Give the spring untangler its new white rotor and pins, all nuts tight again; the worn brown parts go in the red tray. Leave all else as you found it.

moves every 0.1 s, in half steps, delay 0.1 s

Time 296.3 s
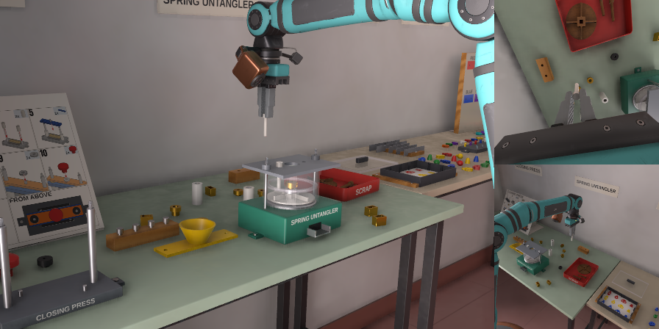C514 R514556598500600501566501425013

R545476350
R545480350
R545482350
R545486350
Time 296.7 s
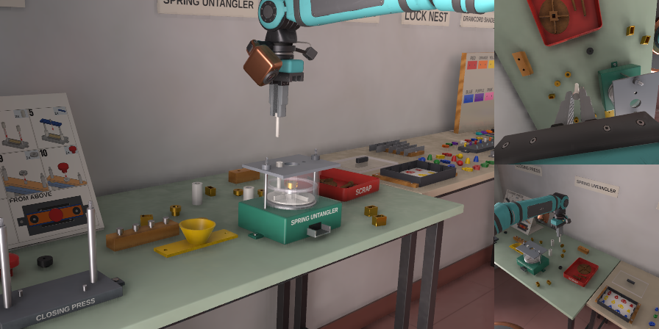C514 R520553576500600501566501425013

R545488350
R545492350
R543494356
R538496378
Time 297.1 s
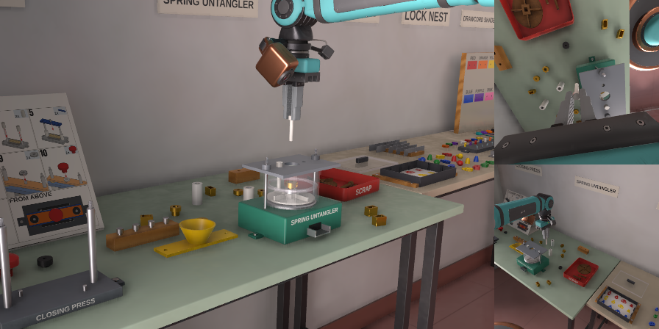C514 R526552554500600501566501425013

R531496403
R520498437
hold
hold
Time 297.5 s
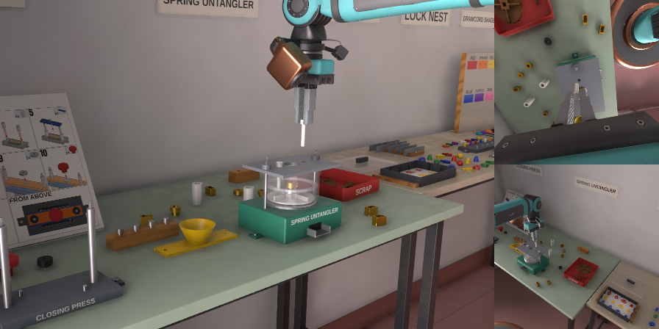C514 R531551540500600501566501425013

hold
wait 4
R502500499
R502504499
R502510499
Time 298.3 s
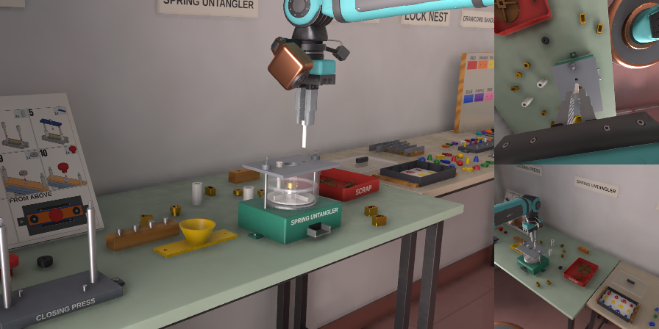C514 R531551539500600500566500425013

R502512500
R502514500
R502514500
R502514499
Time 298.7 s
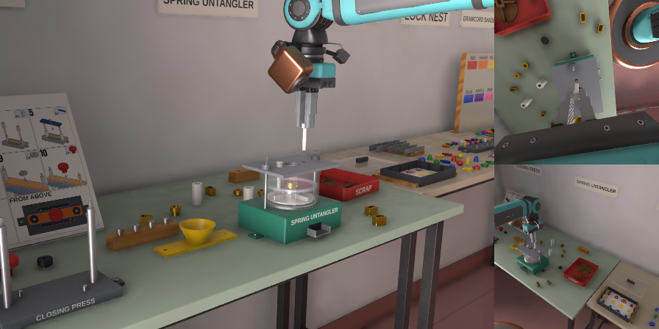C514 R531553539500600500566500425013

R502514499
R502514499
R502514499
R502514500
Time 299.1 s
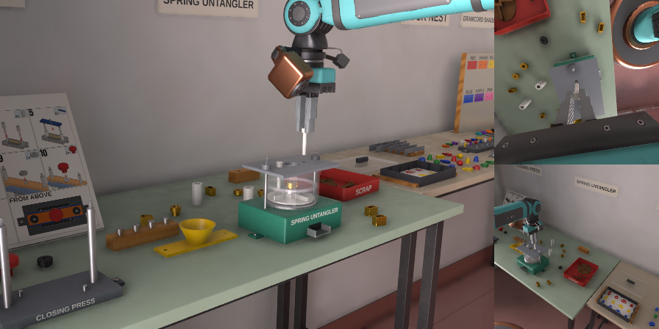C514 R531556539500600500566500425013

R502514500
R502516500
R500516498
R500516498
